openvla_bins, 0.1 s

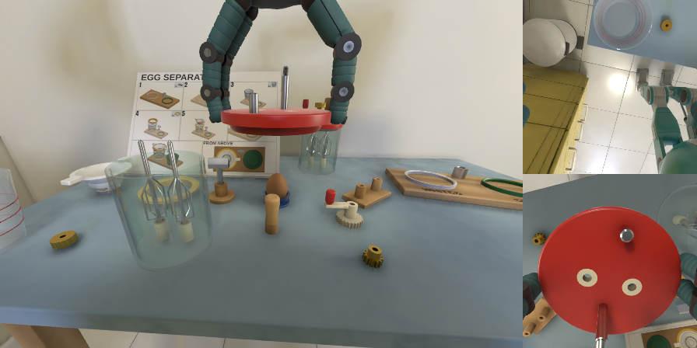R 14 -69 194, 0 92 38, -98 -8 21, 105, tips 0 -62 146, 12 60 147, -12 60 147. L -406 -157 82, 0 93 38, 99 -4 10, 126, tips 0 75 145, 12 -74 147, -12 -74 147. Base. Head -6 22. Camera 197, 0 -93 -38

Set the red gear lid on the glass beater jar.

108 126 130 128 114 123 182 128 128 128 128 128 128 128 128 128 128 128 128 128 128 128 255 128 128 128 128 128 128 128 128 128 128 128 128 128 128
